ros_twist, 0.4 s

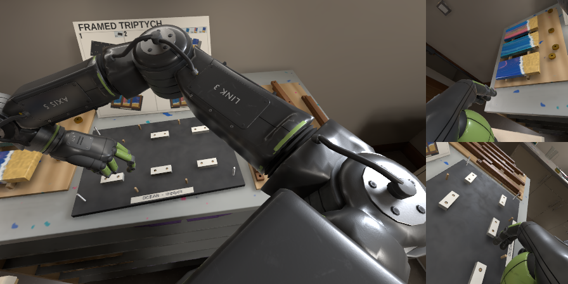R 450 -39 74, 2 -1 -100, -58 -82 0, 66, tips 15 6 125, 24 87 126, 6 88 125, -10 41 64, -22 39 59. L 438 275 214, 1 0 -100, -100 0 -1, 96, tips 15 12 123, 21 -106 124, 4 -106 125, -13 -107 122, -28 -104 102. Base. Head -41 50. Camera 81 -47 494, 48 -43 -77, -66 -75 0

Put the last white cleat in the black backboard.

right_twist: {linear: {x: -0.151, y: -0.217, z: 0.036}, angular: {x: 0.01, y: -0.02, z: -1.07}}
right_gripper: {position: 0.065}
right_thumb: {thumb_x: 0.003, thumb_y: -0.001, thumb_z: 0.001}
right_index: {index_x: 0.000, index_y: -0.001, index_z: -0.003}
right_middle: {middle_x: 0.000, middle_y: 0.001, middle_z: 0.001}
right_ring: {ring_x: 0.000, ring_y: -0.003, ring_z: 0.003}
right_little: {little_x: 0.000, little_y: 0.000, little_z: 0.000}
left_twist: {linear: {x: 0.000, y: -0.001, z: 0.000}, angular: {x: 0.00, y: 0.00, z: 0.00}}
left_gripper: {position: 0.096}
left_thumb: {thumb_x: 0.000, thumb_y: 0.000, thumb_z: 0.000}
left_index: {index_x: 0.000, index_y: 0.000, index_z: 0.000}
left_middle: {middle_x: 0.000, middle_y: 0.000, middle_z: 0.000}
left_ring: {ring_x: 0.000, ring_y: 0.000, ring_z: 0.000}
left_little: {little_x: 0.000, little_y: 0.000, little_z: 0.000}
cmd_vel: {linear: {x: 0.000, y: 0.000}, angular: {z: 0.000}}
head: {pan: 0.00, tilt: 0.00}
